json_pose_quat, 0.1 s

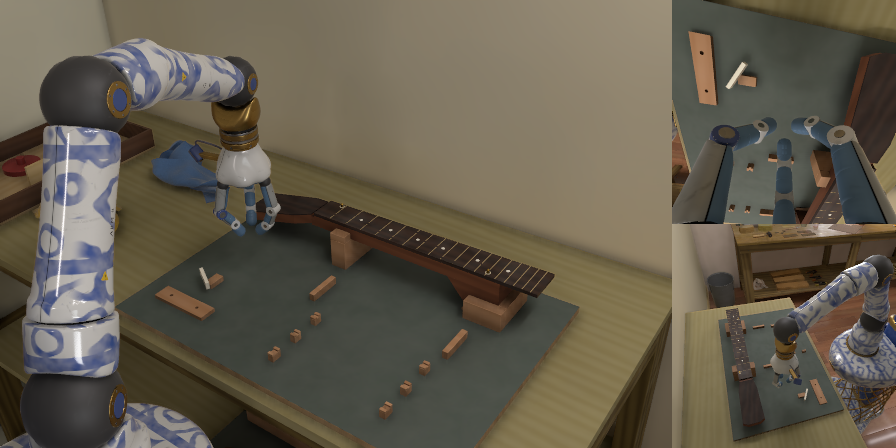R 514 157 107, 0 0 -100, 94 -34 0, 20, tips 0 -18 147, 15 9 146, -16 9 146. Base. Camera -242 -632 777, 66 53 -53, 60 -80 -5
{"arm": {"position": [0.514, 0.157, 0.107], "rotation": [0.000, -0.819, -0.573, -0.001], "gripper": 0.020, "thumb": [0.000, -0.018, 0.147], "index": [0.015, 0.009, 0.146], "middle": [-0.016, 0.009, 0.146]}, "base": [0.000, 0.000, 0.000]}

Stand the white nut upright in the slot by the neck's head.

{"arm": {"position": [0.472, 0.181, 0.090], "rotation": [0.001, -0.851, -0.526, 0.001], "thumb": [0.000, -0.018, 0.146], "middle": [-0.016, 0.010, 0.146]}}
